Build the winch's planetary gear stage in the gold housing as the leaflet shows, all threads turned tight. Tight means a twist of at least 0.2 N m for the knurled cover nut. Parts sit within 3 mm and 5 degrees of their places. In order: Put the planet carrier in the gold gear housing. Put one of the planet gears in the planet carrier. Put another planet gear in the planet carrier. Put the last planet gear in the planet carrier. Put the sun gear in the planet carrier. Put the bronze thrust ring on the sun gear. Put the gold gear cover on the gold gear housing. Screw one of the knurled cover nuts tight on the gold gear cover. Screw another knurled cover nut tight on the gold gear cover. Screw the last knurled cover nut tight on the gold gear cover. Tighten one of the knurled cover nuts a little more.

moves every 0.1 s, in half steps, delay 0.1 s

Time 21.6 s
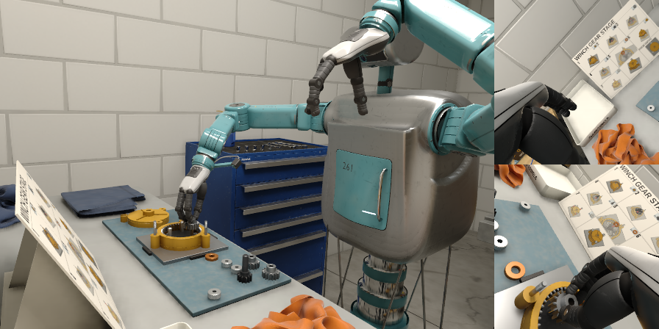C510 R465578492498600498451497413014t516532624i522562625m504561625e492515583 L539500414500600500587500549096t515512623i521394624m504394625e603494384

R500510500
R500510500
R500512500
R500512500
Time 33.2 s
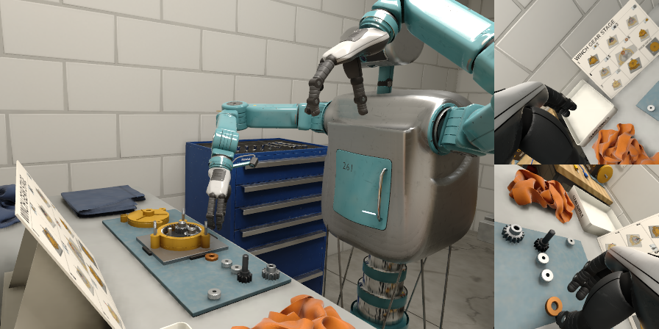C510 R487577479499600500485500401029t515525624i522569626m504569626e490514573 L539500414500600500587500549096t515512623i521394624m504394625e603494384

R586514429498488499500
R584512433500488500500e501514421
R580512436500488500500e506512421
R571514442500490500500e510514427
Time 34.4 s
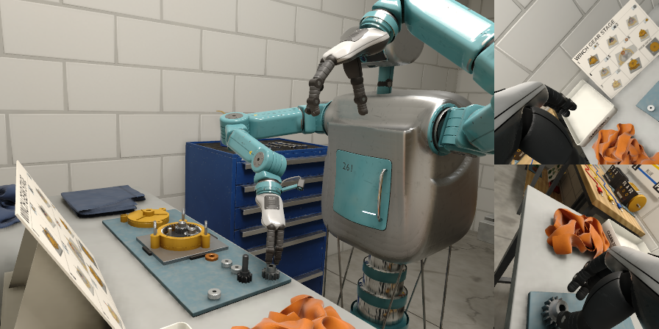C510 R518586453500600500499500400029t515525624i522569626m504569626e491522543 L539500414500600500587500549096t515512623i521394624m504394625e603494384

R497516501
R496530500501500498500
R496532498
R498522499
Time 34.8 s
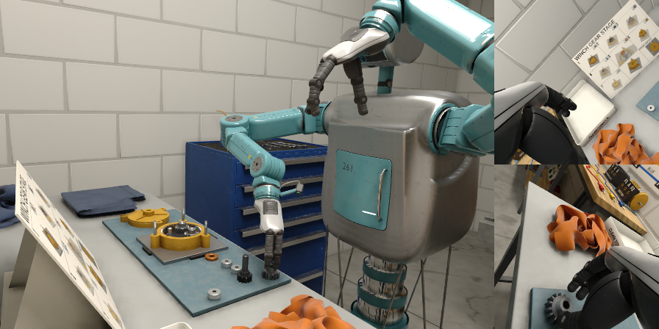C510 R517590453500600500499500400029t515525624i522569626m504569626e491524543 L539500414500600500587500549096t515512623i521394624m504394625e603494384

R500512500
hold
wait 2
Rt500504500i500493499m500494499
hold
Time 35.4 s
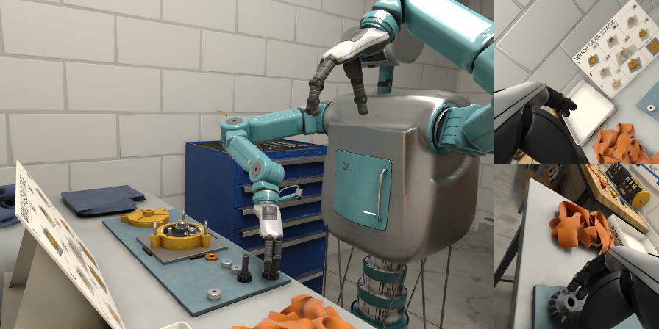C510 R517592453500600500499500400028t515525624i522569626m504568626e492526543 L539500414500600500587500549096t515512623i521394624m504394625e603494384

Ri500493500m500494500
Rt500503500i500495500m500495500
Rt500503500i500501500m500495500
Rt500499501m500495500
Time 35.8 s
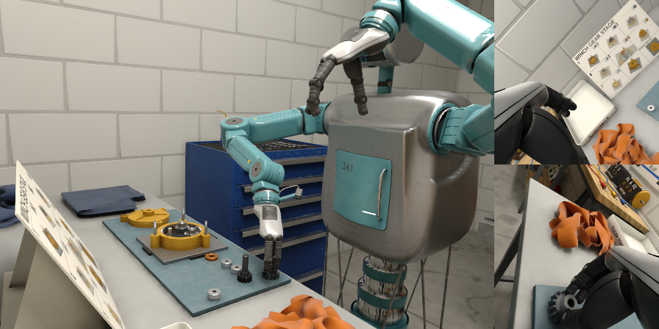C510 R517592453500600500499500400017t515529624i522561626m504560625e492526543 L539500414500600500587500549096t515512623i521394624m504394625e603494384

Rt500498500m500497500
Rt500504499i499495499m501499499
Rt500509498i499492499
Rt500507499i500494499m500499499
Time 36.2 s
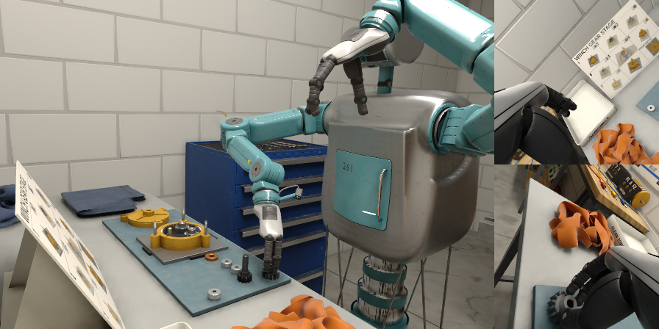C510 R517592453500600500499500400017t515528624i521562625m504558626e492526543 L539500414500600500587500549096t515512623i521394624m504394625e603494384

Rm500498499
R500498500t501508498i500494498m500497499
R500486500
R499466502t501510498i499493498m500496499
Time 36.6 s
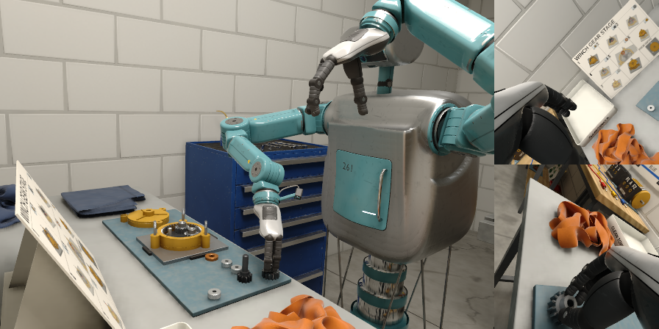C510 R517592453500600500499500400015t515529625i522560625m504559625e492526543 L539500414500600500587500549096t515512623i521394624m504394625e603494384

R483448508500502500500
R457442522500506500500
R430452538502508501500t501511497i499492498e486456553
R412470547500508500500t501512496i499491497m500496498e489464561
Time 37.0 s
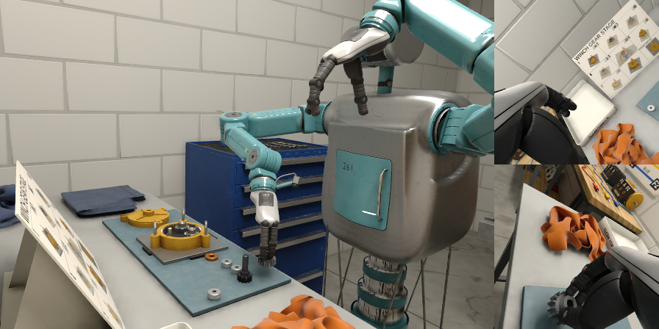C510 R511582456500600500496500400014t515530625i521560626m504558625e489518550 L540500414500600500587500549096t515512623i521394624m504394625e603494384

R404482550500510500500t502514496
R403488552500512500500m501495498
R403488552500512500500
R401488551500512500500
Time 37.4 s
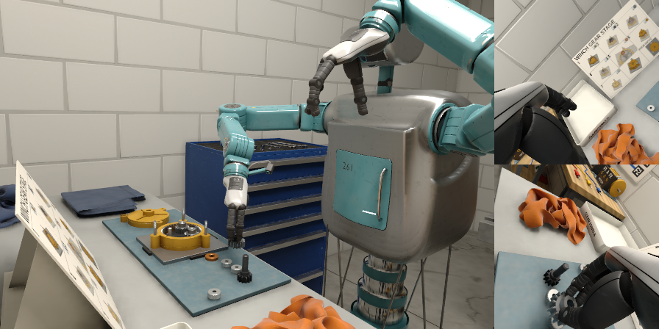C510 R494578466500600500490500401014t516530624i521560626m504558625e488515560 L539500414500600500587500549096t515512623i521394624m504394625e603494384

R401488551502512501500
R403488552502512501500
R403488552500510500500e505494533
R406490551500510500500e503496526
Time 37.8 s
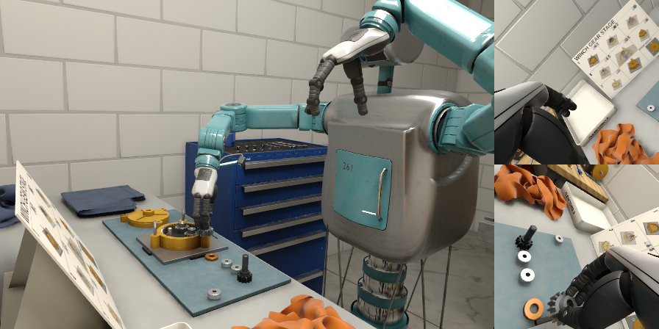C510 R473576477500600500481500402014t516530624i521560626m504558625e489514570 L539500414500600500587500549096t515512623i521394624m504394625e603494384

R413492545499508502500e501500516
R426498541502508501500
R444504529
R467514518
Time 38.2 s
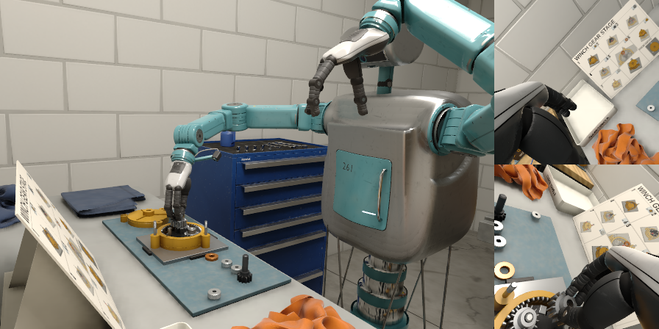C510 R455574487500600500475500403014t516530624i521560626m504558625e490514575 L539500414500600500587500549096t515512623i521394624m504394625e603494384

R485516508499502502500
hold
R500502500
hold
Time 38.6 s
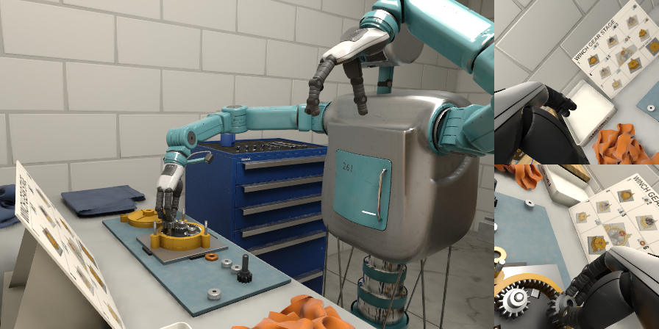C510 R451577490500600500474500404014t516530624i521560626m504558625e490516575 L539500414500600500587500549096t515512623i521394624m504394625e603494384

hold
hold
R500500500498496499500
R498502499496494498500
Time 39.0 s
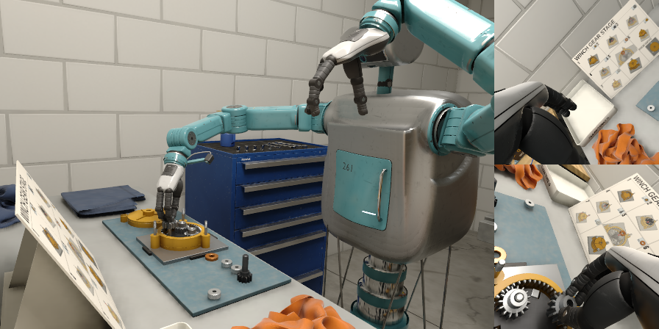C510 R451577490500600500474500404014t516530624i521560626m504558625e490516575 L539500414500600500587500549096t515512623i521394624m504394625e603494384

R498506499
R500510500
R501510498t500513496i500490496m500496498
R500510500
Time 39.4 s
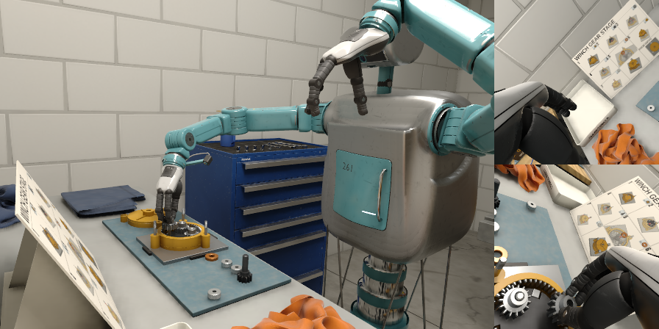C510 R451578490501600499476499403014t516530624i521560626m504558625e490518574 L539500414500600500587500549096t515512623i521394624m504394625e603494384

R500510500
R500510500
R500510500
R500510500
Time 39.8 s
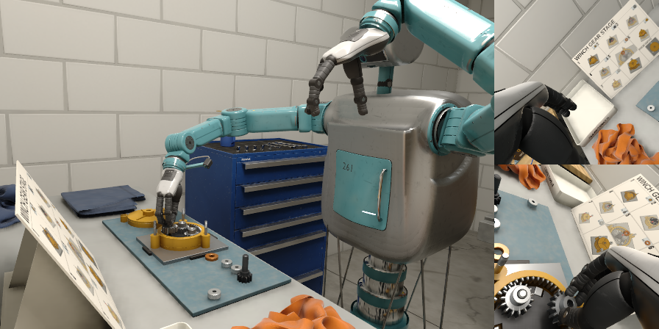C510 R451581490500600499476499403014t515530624i522559625m504558625e490519574 L539500414500600500587500549096t515512623i521394624m504394625e603494384

R502510501
R500510500
R500512500t502514496i499492497m500497499
R501510498
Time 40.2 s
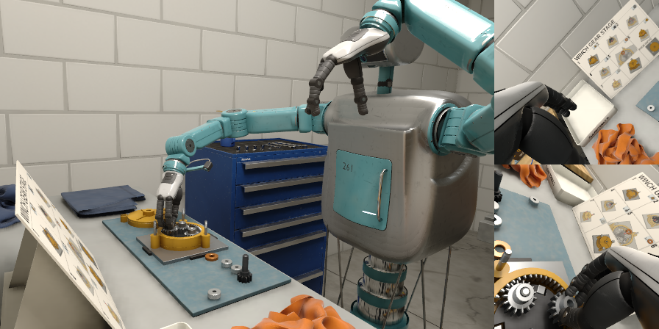C510 R451583490500600499476499403014t515529624i522559625m504557625e490520574 L540500414500600500587500549096t515512623i521394624m504394625e603494384

R501508498498500499500
R500508500
R500506500
hold
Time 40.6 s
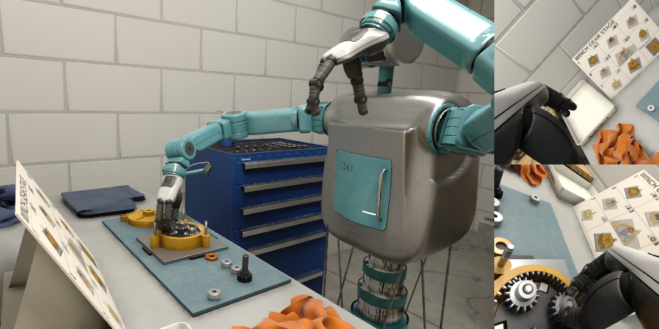C510 R451585490501600498476498403014t516530624i521559625m504558625e490521574 L539500414500600500587500549096t515512623i521394624m504394625e603494384

hold
Rt501510497i499493498m500498499
R501496498t500504499i500498499m500499499
Rt500499500i500501500m500501500
R500492500t500499500i500501500m500501500
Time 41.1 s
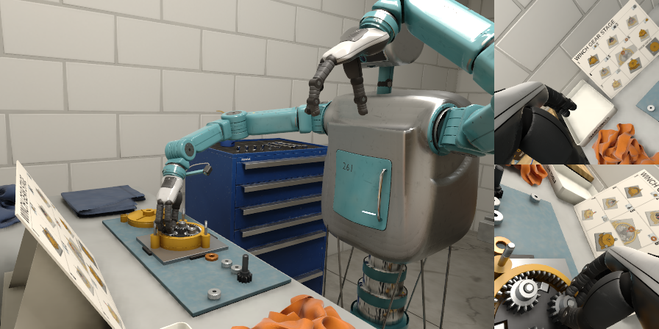C510 R451585490501600498476498403014t516529624i521560625m504558625e490521574 L539500414500600500587500549096t515512623i521394624m504394625e603494384

R500488500t500499500i500502500m500502500
R500480500t500498500i500503500m500503500
R503464499t500496500i500506500m500507500
R510450493t500498500m500507500e498468504
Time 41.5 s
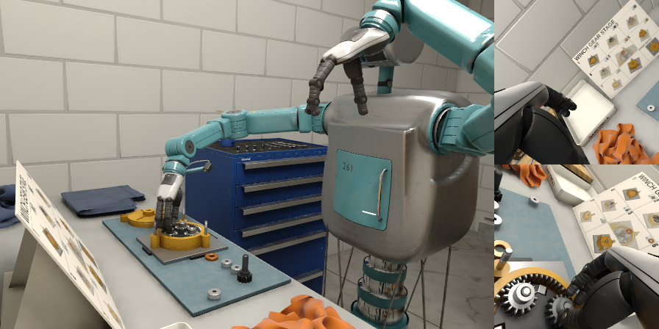C510 R451583489501600498476498403019t516527624i521562625m504560625e490520574 L539500414500600500587500549096t515512623i521394624m504394625e603494384

R535452472
R562466452502498501500t500501500
R580486438
R586498434501498498500
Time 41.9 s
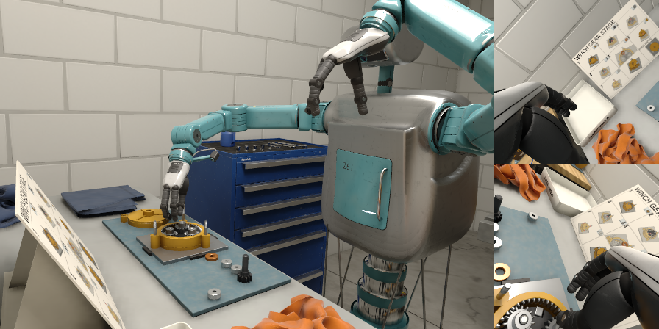C510 R460573482500600499477499403026t515525624i521567625m504567625e489514571 L540500414500600500587500549096t515512623i521394624m504394625e603494384

R588504433501496498500e494488451
R589504431
R587504430502498501500
R587504432500498500500
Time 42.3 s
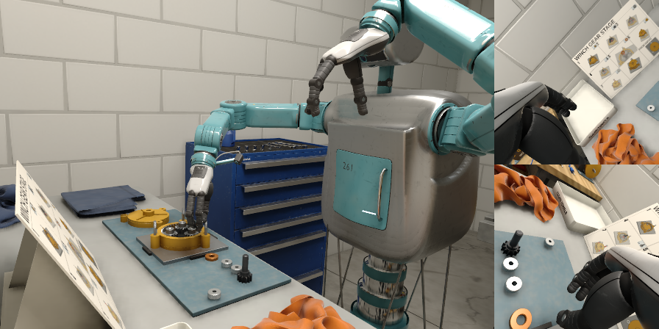C510 R476574469501600499479499402026t516526624i521567625m504567625e488512564 L539500414500600500587500549096t515512623i521394624m504394625e603494384

R586504434500496500500
R582504437e508500431
R573506443500498500500
R559510454
